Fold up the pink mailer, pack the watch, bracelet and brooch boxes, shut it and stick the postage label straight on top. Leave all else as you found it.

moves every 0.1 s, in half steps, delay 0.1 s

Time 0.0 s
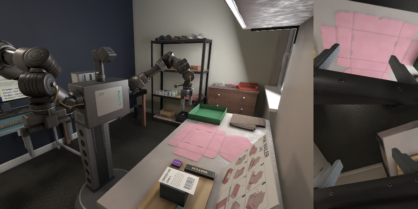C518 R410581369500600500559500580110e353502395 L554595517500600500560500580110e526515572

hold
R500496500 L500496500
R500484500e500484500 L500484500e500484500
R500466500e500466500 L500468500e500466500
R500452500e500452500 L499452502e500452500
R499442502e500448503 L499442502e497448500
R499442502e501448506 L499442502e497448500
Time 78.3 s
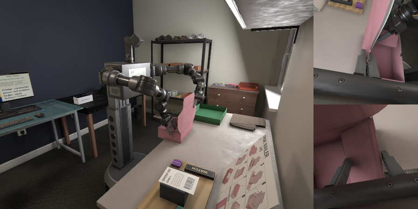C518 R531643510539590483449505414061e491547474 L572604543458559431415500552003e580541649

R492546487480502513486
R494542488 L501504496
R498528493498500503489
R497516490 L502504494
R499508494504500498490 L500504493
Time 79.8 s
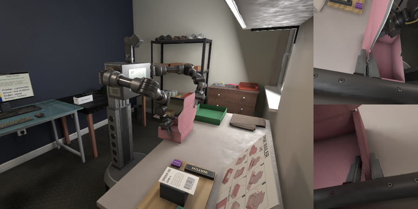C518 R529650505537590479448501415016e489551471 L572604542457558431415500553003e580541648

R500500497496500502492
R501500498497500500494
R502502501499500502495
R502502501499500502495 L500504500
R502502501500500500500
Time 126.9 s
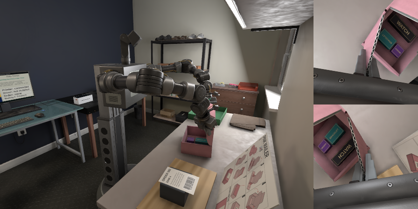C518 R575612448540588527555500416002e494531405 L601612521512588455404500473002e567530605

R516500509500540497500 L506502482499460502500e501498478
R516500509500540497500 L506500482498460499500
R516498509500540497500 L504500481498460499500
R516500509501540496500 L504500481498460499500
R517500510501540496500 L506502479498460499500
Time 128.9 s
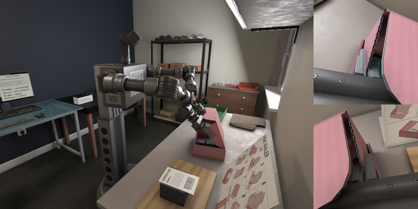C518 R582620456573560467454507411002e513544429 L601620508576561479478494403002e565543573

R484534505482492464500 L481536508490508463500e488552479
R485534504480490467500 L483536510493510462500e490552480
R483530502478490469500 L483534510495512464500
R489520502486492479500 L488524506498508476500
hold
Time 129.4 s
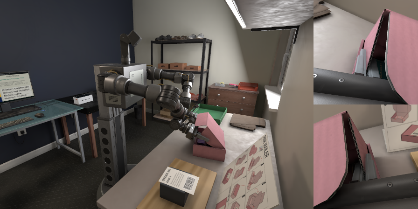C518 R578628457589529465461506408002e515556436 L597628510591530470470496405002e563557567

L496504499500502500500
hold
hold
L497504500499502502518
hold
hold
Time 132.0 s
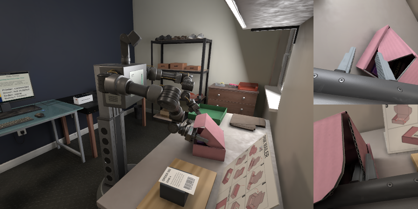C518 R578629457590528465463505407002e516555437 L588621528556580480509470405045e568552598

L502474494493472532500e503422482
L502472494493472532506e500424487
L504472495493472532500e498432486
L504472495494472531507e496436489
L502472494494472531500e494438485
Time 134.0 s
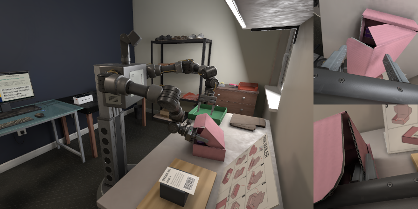C518 R578629457590528465463505407002e516555437 L584605507474593474593516466081e564530572

L470526420
L480532447
L492524477
hold
hold
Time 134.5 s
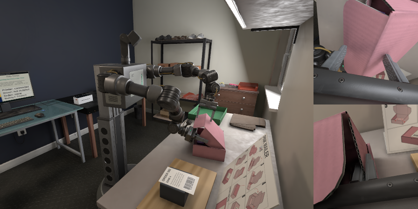C518 R578629457590527465462505408002e516556437 L579610493474593473593517468081e561534562

hold
R500498503500500500518
hold
hold
hold
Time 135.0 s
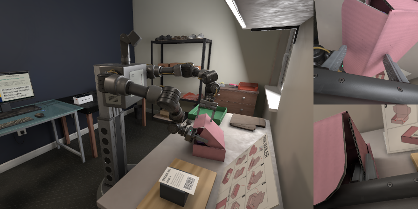C518 R578629457590527465462505408008e516557437 L579610492474593473593517468081e562534562

R499500502500498503500
R475502506501498508500 L499504502500502497500
R448502513502496517500 L499508502498502493497
R427502518504494521500 L499510502496500492500
R424498518506494522500 L497510500496500492494
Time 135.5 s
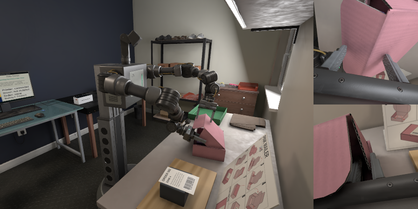C518 R571629459588534467464503407020e510563427 L579611493476593472593514467081e563535565

R442496497513496520500 L499512502497500488500
R468496469521500518500e478444449 L500512500494500481496
R484494455527502518500 L503512500492500477500
R486496449528504519500 L503512502490500477496
R484482445527504518500e463390442 L503512502491500476500
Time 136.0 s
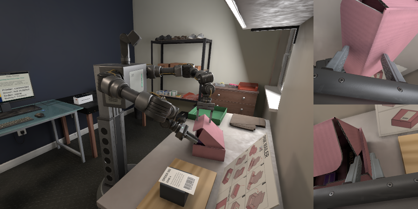C518 R561629455581552475464512407020e503551414 L579614492490594467594499466068e565537573

R479462442525502516500e428430419 L502512501491500476496
R476440445517500510500e426442425 L501512498492500474500
R478424453e442434451 L501512498490500473497e505506526
R486440472502500501500 L501514498490500473500
R496470489 L502516501489500474496
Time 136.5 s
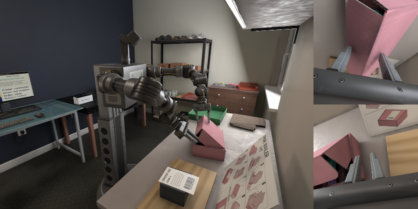C518 R556616442576562482461522410020e488535400 L579616492510591460591476468061e567539580

L502518501490500473500
R501502498 L502518501490500473497
L499518502490500473500
L496520502491500476497
L495522504491500476500
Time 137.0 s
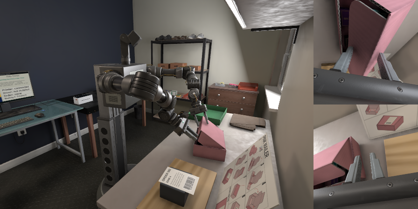C518 R555615441576563482461522410020e488534400 L579620492528584453584455470055e567543583

L495522504492500477500
L496516502495500484500
hold
hold
L500502500500500500503
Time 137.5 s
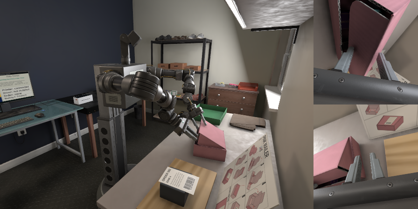C518 R555615441576563482461521410020e488534400 L578624493541576449576441473052e567548585

hold
hold
hold
L501502498500500500497
hold
L501502498500500500508
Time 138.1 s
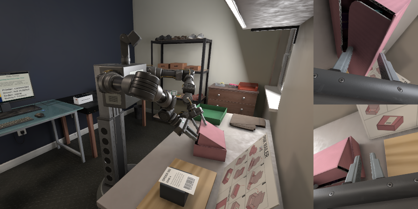C518 R555615441576563482461521410020e488534400 L578624493541576449576441473056e568548585

hold
L500500500
hold
hold
R501500498
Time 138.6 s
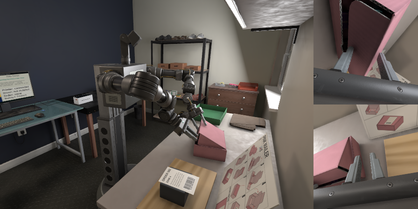C518 R555615441576563482461521410020e488534400 L578624493541576449576441473054e567548585

hold
hold
hold
R476500485512510494500 L497512500497500490500e500506497
R453502470522520487504 L492522501495498484500e498526499
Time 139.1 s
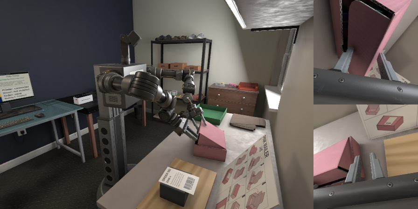C518 R556614441576562482461522411020e487535398 L578624493541576449576441473054e567548585

R437502460529526484500 L489532502493498480500e496540502
R436500459529526484506 L489530502493498482503
R438500463529526484500 L490524503500500500500
R436502465529526484500 L489516504507500520500
R438500463529526484500 L489510504510500533500
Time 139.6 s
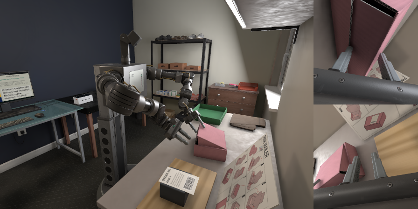C518 R541615432579557480448547429026e460549384 L576630493548570447571434476058e567554585

R437498458529526484504 L486512505514500535504
R438496456529528482500 L486514505514500538500
R440494457529528482500 L486516505512500537503
R438496453528528483500 L488524506510500533500
R440496453526526482504 L488532506508500526500e498502489
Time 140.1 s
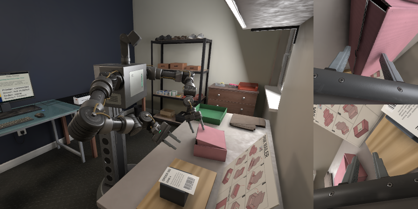C518 R525615422581553475442569457030e429568382 L573633494524586455587460471065e567552583

R441500456526526482500 L492538504506500515500e496512485
R438500459529528482500 L496536502
R438500459529528482500 L497524500
R437502458529526482504
R438502456529526484500
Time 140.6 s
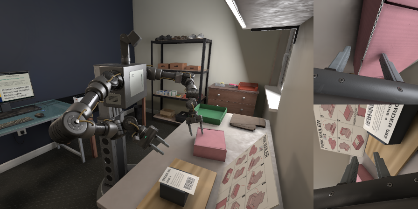C518 R509615412582548468446584489038e414567383 L571639495517589458590468470066e566555582

R438506456529526484500 L499506502
R445514456529526484500
R461530456525524486500
R498558459516518492500
R532580467508508496500
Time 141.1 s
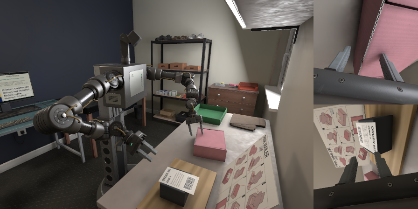C518 R497618402581546463457589517038e406560383 L571639495517589458590468470066e566555582

R537560480
hold
R502504501
R499500502
hold
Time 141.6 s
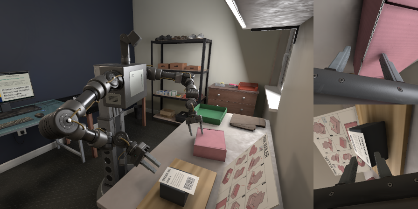C518 R501629398580546461460589521038e410566383 L571639495517589458590468470066e566555582

R514504495499500502492
R537508488500502500500
R549512482500502500500
R546514482
R530508487
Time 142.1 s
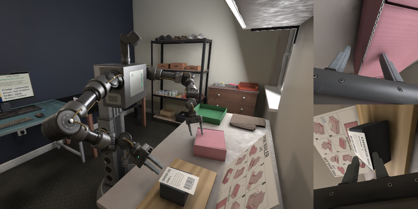C518 R508631395580546461460589522030e414568383 L571639495517589458590468470065e566555582

R512494494
R501484498
hold
hold
hold
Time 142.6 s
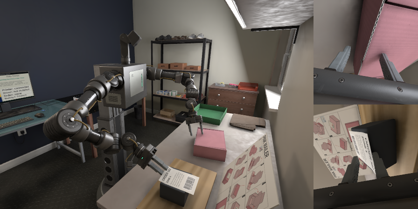C518 R510630394580546461459589522030e414566383 L571639495517589458590468470066e566555582

R503500500500500500470
hold
hold
hold
hold
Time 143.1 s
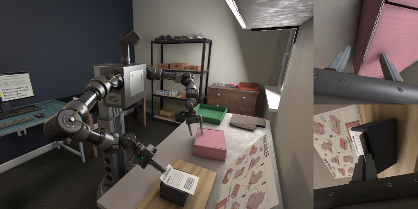C518 R510630394579546461459589522000e413566383 L571639495517589458590468470066e566555582

hold
R512488494 L502488501502504501497
R524464488 L508454503502506497500
R534442481 L518440503504512488495
R534434481 L524458505506520479500
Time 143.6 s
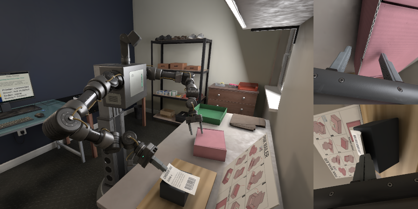C518 R512627393580546461459589522000e413565382 L572636495517589458589468467063e567552582

R533432482 L527484508506526475494
R535430484 L531496508506528472500
R535428484502500504500 L532498507508528473495
R532424484504498508500 L530498507508526473500
R532424491506498509500 L528496506508526473494
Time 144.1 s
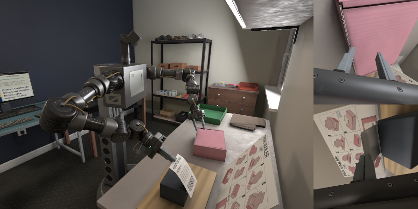C518 R521610389579546461459589522000e412555381 L578631497526587458572454449047e567547583

R537438518504498511500 L528496509508526473500e502486504
R550454547504498511500 L531496508506526472495e502486507
R559474574 L531498508506528472500e500490510
R565492591502498504500 L532498507506528472494e502494511
R566502602499496502500 L532496507509528472500
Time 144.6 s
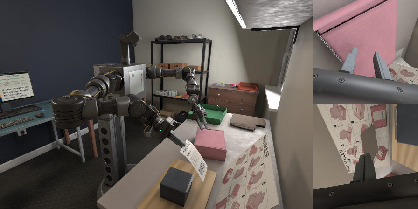C518 R533595397577553464453585524000e435552379 L586630499537582456543443430030e568543585

R564506605499494502500e677486530 L531496508509528472494
R565504604500494500500e681454548 L530494507507528470500
R565502601500496500500e681424565 L531496508506528472495
R563500600499496502500e675410586 L530496507506528472500
R565498601e664404608 L532492507507528470494
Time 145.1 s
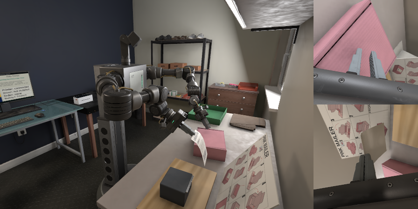C518 R549596422579553468452585522000e477540392 L594629500545575451511441420019e568542588

R561504598500498500500e641412618 L528498509507528470500
R563500600500496500500e620414627 L528494506507528470496e500506523
R562502601500496500500e601422633 L528496506506528472500e500518530
R562500601500496500500e584428638 L528496506508528473493e501526536
R562500601500496500500e568440636 L530496507507530470500e500530537
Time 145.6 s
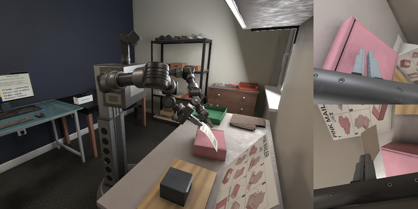C518 R564596447580552470452585520000e506520423 L601628502550566444478448418000e568545594

R563500600500496500500e553468617 L526500505508528473500e499534534
R562500601500496500500e543496597 L519520504506520479500
R563500600500494500500e536514582 L512540501502512487500
R561502598500494500500e531516578 L503544500
R557502590e527518575 L501534498
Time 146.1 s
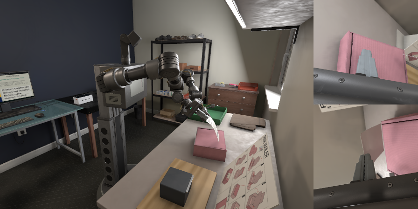C518 R579596469581552472451586518000e516517444 L606631503551561439456457421000e568552598

R534500561e514508545
R514498525500498500500e504500518
R502500501e498496499 L499508502
Re499502494
hold
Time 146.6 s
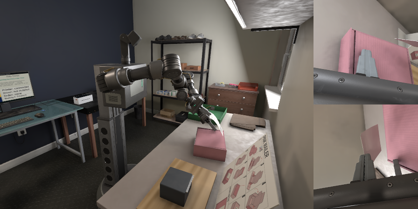C518 R586596481581552474451585517000e519519454 L606635503551559438455457422000e567555598

hold
R503504500
R510518497
R518536496
R521548498
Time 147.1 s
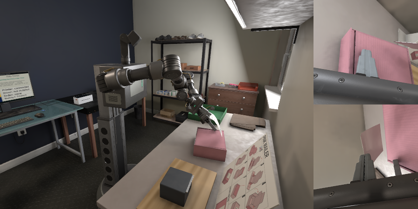C518 R587598481581552474451585517000e520523454 L606635503551559438455457422000e567555598

R517550500e508536506
R500546503e509532512
R482542507e507530510
R470540510e506528512
R464538511
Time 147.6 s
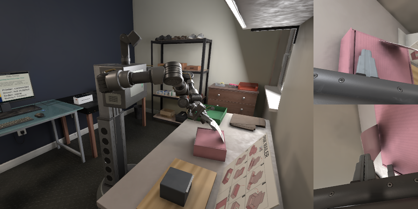C518 R587609482581552474451586517000e521531456 L606635503551559438455457422000e567555598

R465538514
R468538513
R470544510
R475546506
R480548507
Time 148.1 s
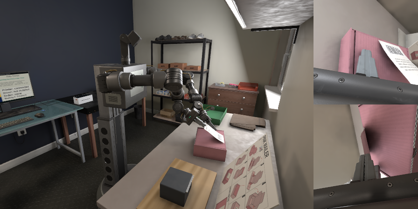C518 R579619485581552474451585517000e523540460 L606635503551559438455457422000e567555598

R482550507e505540516
R486552505e502538517
R488548503500500500512
R493534502
R497514500
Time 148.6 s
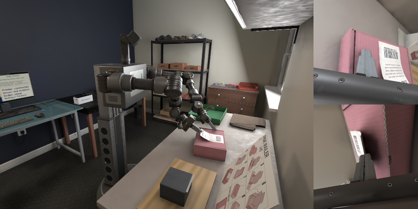C518 R575631486581552474451586517009e523549463 L606635503551559438455457422000e567555598

R500502500
hold
hold
hold
R469490492500498500500
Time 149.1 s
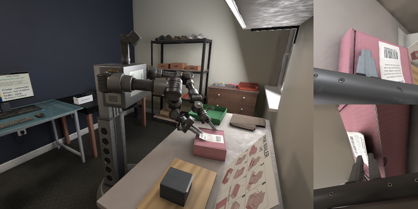C518 R575632486581552474451586517012e523549463 L606635503551559438455457422000e567555598

R440476483503492500500e499478494
R440464457503484500500e495452456
R460458433503478500504e483424405 L499506502
R476466425499480502500e469430374 L500496500
R484474435496482502500e461438378 L502484497
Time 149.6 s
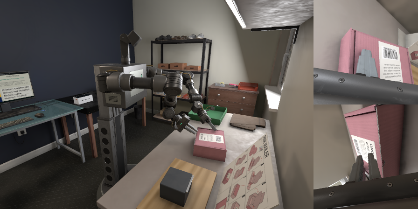C518 R564625477584552484449585512016e520538448 L606635503551559438455457422000e568555598

R488478446494484501500e457436398 L505474496
R488478449493484502506e456432415 L503474492503498500517
R490478447490484503500e447452408 L497484478511496496500
R491480446488482503500e431486386 L493496460518494493500
R491482438488482503506e418510376 L493502450520490493535
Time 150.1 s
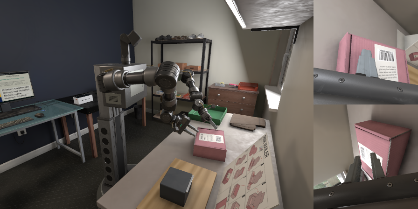C518 R562620464584553491447585500022e508527423 L607631500553562441455461419005e568550591

R491478426485478504500e402516374 L490506440524488491500
R490474413480474503506e381518371 L486506432530486487526
R489470404478472503500e365522377 L483504422534484485500
R485472399478470503506e359520392 L481504421535482484511
R484472398476470505500e363518413 L483514432530484487500
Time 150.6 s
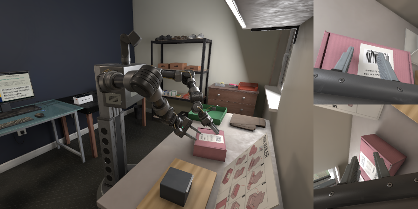C518 R560615446584555498446582480034e487530399 L605632486563567460461482410052e564550568

R485474399476470505500e373518433 L488528453523488490500
R490480433483480502500e411516459 L494526478
R497490470e456512482 L495514494
L476498509
R504502501499500502500 L449486522
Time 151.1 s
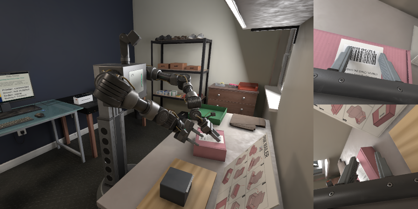C518 R556610427582557506450576458040e461534385 L601635475571567476468500405060e554555546

L438494523
R497500500 L441512518500500500500
L463522512
L482512507
L472498511
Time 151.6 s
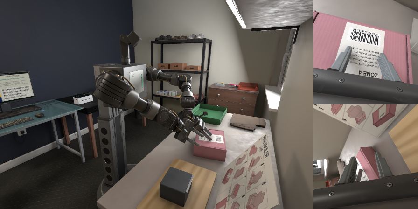C518 R556610427582557505450575457040e462534385 L590635479571566476468500405060e555556548

L446486519
L433494522
L440512520
L462522514
hold
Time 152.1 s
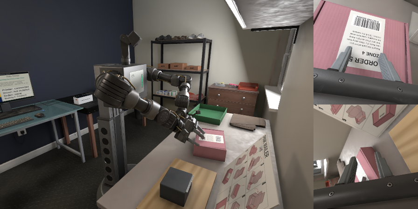C518 R557610427582558505450575457040e462534385 L577636483570567476468499405060e554558548

R503502500 L499498502
L502484501
L503478500
L500484500
hold
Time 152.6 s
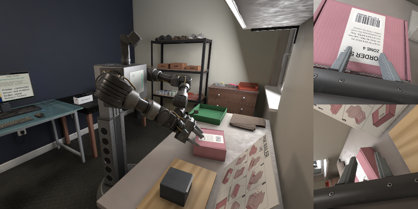C518 R557610427581558505450575457040e462534385 L577633484570567476468500405060e554557548

hold
hold
hold
L500480537498502503503e516456522
L499460574496504509504e534414551
